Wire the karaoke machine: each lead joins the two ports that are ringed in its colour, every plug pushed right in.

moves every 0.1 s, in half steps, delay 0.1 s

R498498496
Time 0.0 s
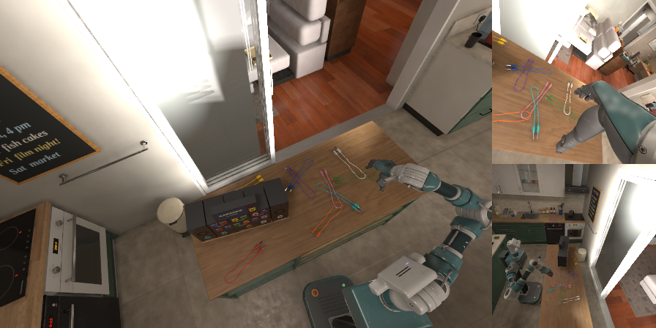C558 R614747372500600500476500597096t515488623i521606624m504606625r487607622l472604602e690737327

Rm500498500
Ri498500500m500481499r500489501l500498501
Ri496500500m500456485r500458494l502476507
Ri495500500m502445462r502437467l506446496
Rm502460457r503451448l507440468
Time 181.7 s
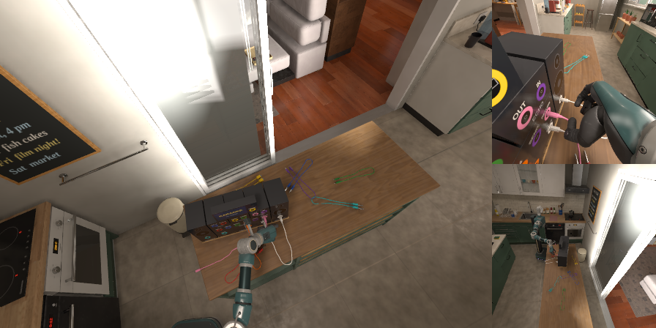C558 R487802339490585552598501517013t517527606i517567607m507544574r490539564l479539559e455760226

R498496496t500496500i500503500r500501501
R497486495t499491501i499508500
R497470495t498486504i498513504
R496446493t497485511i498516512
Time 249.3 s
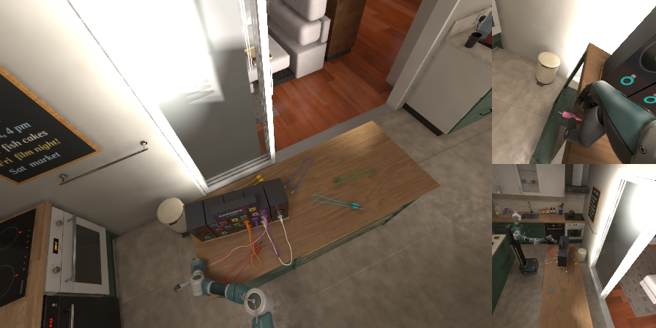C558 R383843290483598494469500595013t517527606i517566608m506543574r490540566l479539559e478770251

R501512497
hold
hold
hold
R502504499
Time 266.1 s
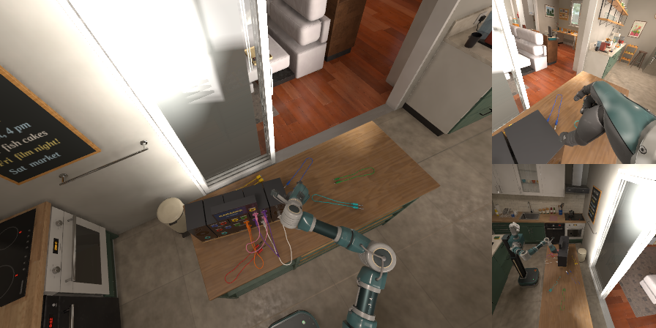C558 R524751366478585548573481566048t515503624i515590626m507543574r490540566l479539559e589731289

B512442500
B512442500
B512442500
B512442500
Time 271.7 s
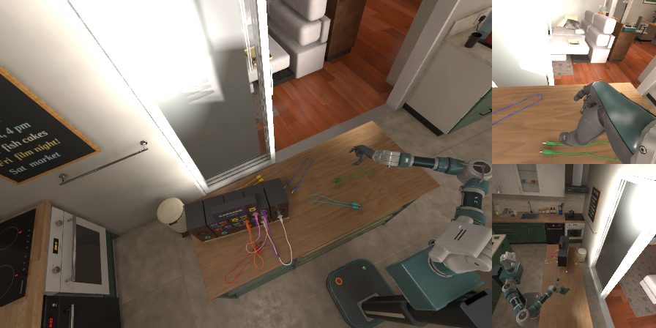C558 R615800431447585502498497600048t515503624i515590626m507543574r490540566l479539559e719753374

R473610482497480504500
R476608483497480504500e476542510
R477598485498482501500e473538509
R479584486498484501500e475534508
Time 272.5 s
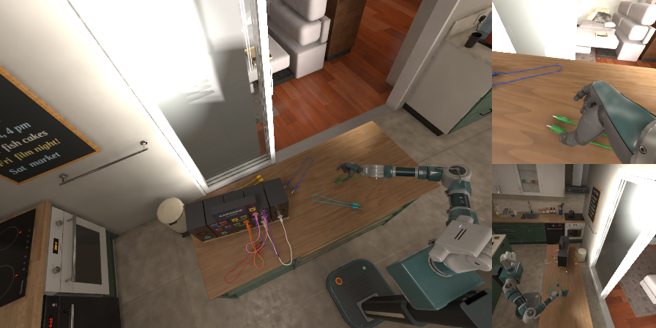C558 R606836425446583485474500597048t515503624i515590626m507543574r490540566l479539559e711768377

hold
hold
R501500511
R501504524
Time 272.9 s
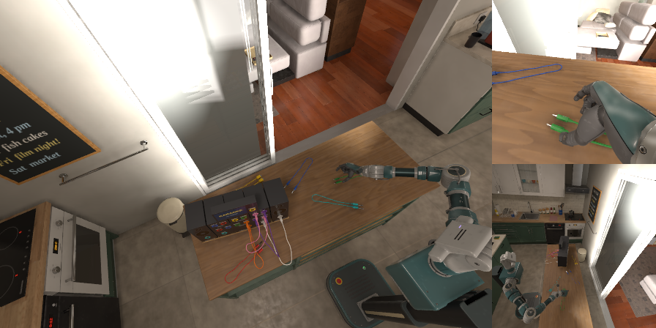C558 R606837425446583485474500596048t515503624i515590626m507543574r490540566l479539559e710768377

R500510531
R499516530499500498500
R499516521
R499512507
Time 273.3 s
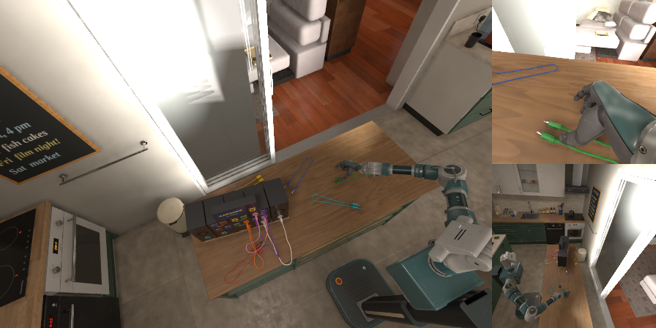C558 R607840432446583485474501597048t515503624i515590626m507543574r490540566l479539559e707767379

R499508498
hold
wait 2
R500500496
R500504496
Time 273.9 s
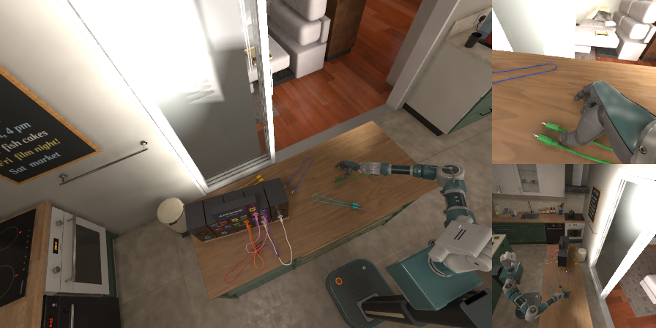C558 R607841432446583485474501597048t515503624i515590626m507543574r490540566l479539559e706768379

R500506496
R498508496
R498506496
R498506496
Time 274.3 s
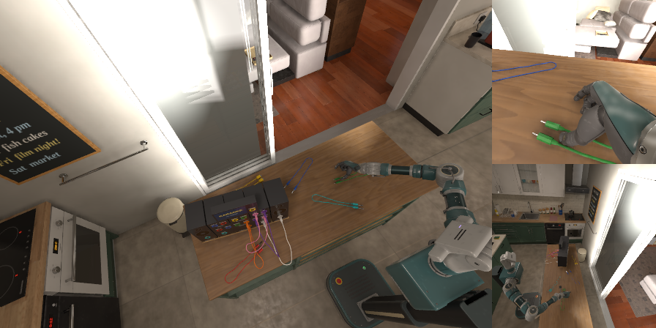C558 R607843432446583485474501597048t515503624i515590626m507543574r490540566l479539559e706769379

R499506498
R498498496
Rt499501500
Ri499501499
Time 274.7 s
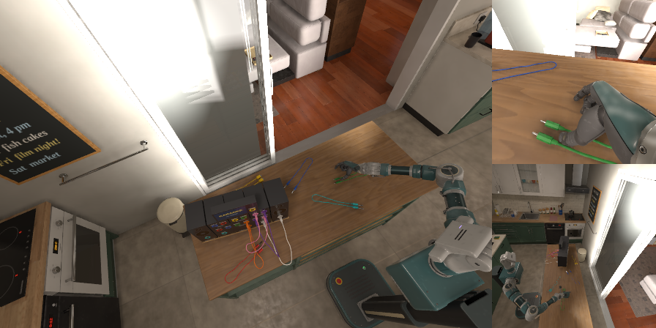C558 R607843432446583485474501596049t515503624i515590626m507543574r490540566l479539559e705769379

hold
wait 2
R494498492
R487496484503500501500
R484496472
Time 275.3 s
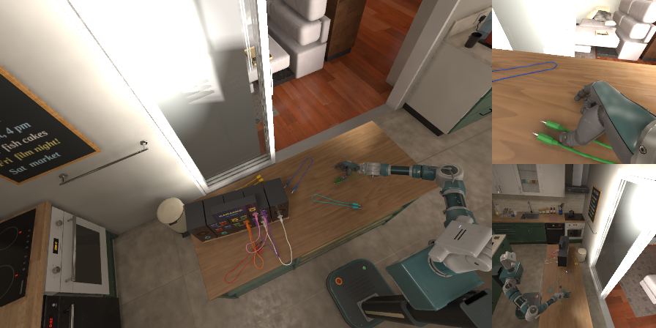C558 R606843432446583485474501597049t515503624i515591625m507543574r490540566l479539559e705769379

R483498462i500499501
R485500456
R486500458
R491498473
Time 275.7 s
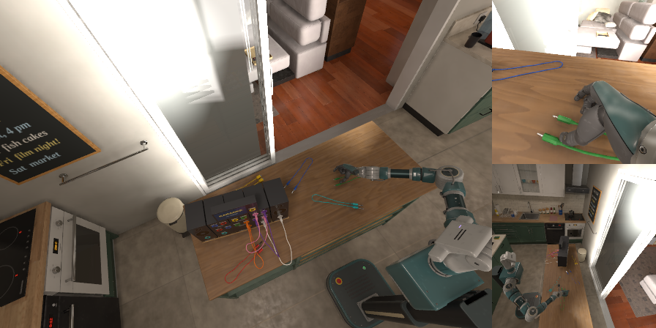C558 R603842425446583486474500597048t515504624i515590626m507543574r490540566l479539559e707773378

hold
R498500496
hold
Ri500501500
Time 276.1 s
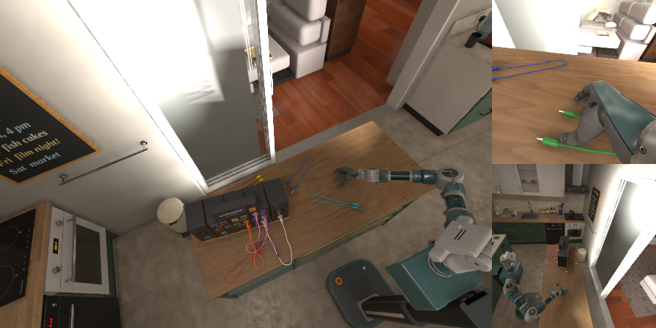C558 R602842422446583486474500597048t515504624i515590626m507543574r490540566l479539559e707774377

R498498496t501503496i501495492
Rt501509489i501490485
R496500497t501511483i501490483
Rt501509486i501491489
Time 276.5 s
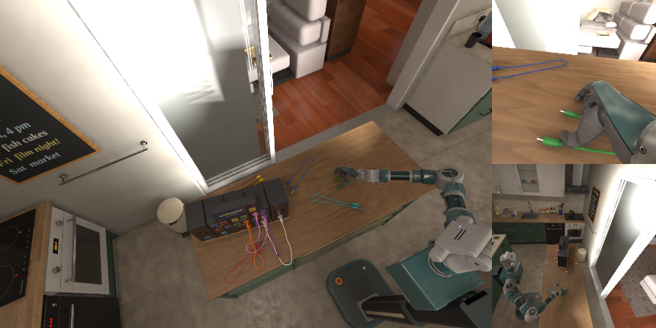C558 R602842422446583486474500597039t516508620i515583618m507543574r490540566l479539559e707774377

R498502496t500510492i501490496
R499502498t501510498
R499504498t500504499
R499504498t500501500i500496500
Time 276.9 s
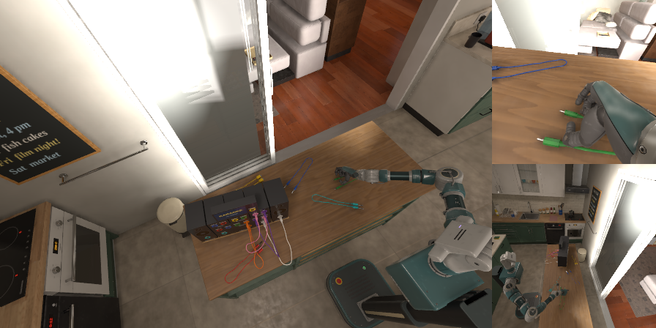C558 R602843422446583486474500596020t517522606i517571607m507543574r490540566l479539559e707774377

R501504497
R499504498t500501500i500498500
R499504498t501504500
R499504498t500501500i500499500
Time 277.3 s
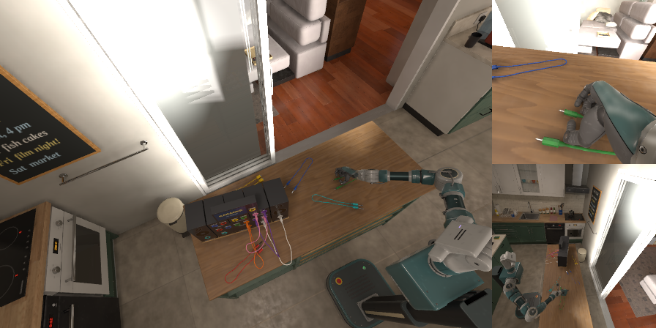C558 R602844422446583486474500596017t517523606i517567608m507543574r490540566l479539559e707775377

R501504497t500506498i501493497m500500498r500500499l500500499
R500504496t500502500i500500501m499500500r500500501l500499500
R498504496t500500501i499502501
R499504498t500499501i499503501r500500501
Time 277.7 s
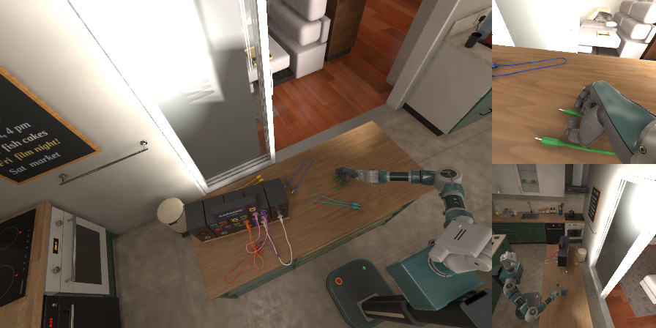C558 R602845422446583486474500596010t517528605i518563606m506543573r490540566l478539559e707776377

Ri500501500m500500501
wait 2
R498500496
R498502496
R498506496
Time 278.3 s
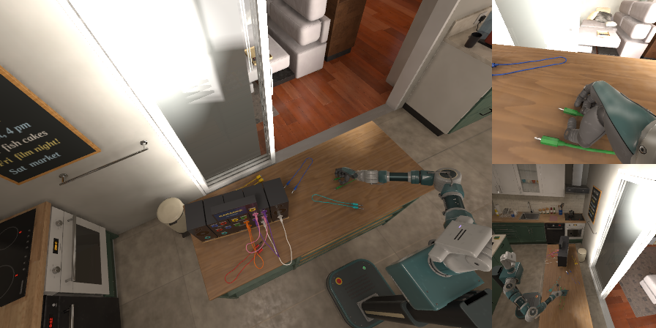C558 R602846422446583486474500597013t517527606i517566608m506543574r490540566l478539559e707776377

R499508498
R499508498
R499498498
hold
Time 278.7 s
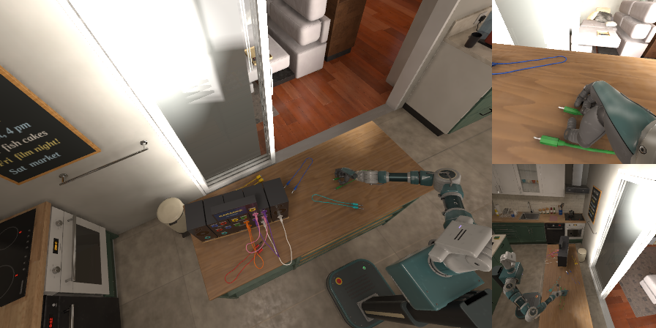C558 R602847422446583486474499596013t517527606i517566608m506543574r490540566l478539559e706777377

hold
R500500496
hold
hold
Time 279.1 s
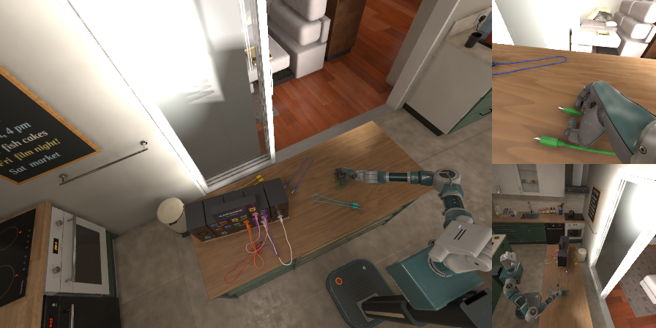C558 R602847423446583486474500597013t517527606i517566608m506543574r490540566l478539559e706777377

hold
Rr499500499
Rt500503500i500497500
Rt500505500i500495500
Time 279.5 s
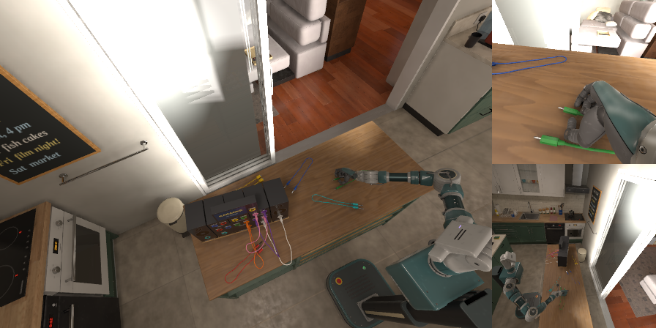C558 R602847422446583486474500596013t517527606i517566608m506543574r490540566l478539559e706777377

hold
Ri501495500r501500500
Ri501495500
Rt500502500i500495500
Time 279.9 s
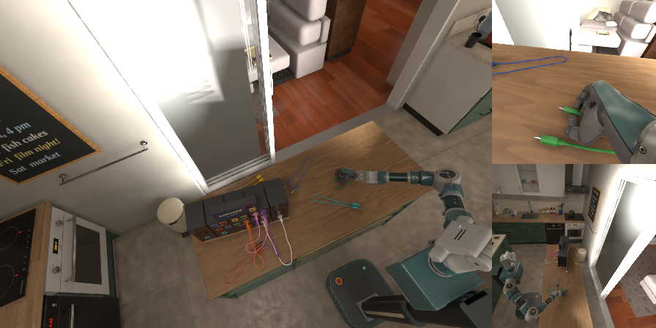C558 R602847422446583486474500597006t517532606i518562608m506543574r490540566l478538559e706777377

Rt500503500i500495500
Rt500503500i500495500
Rt500499500i500498499
R498502496t501503498i501496497m500500499r500500499l501501499
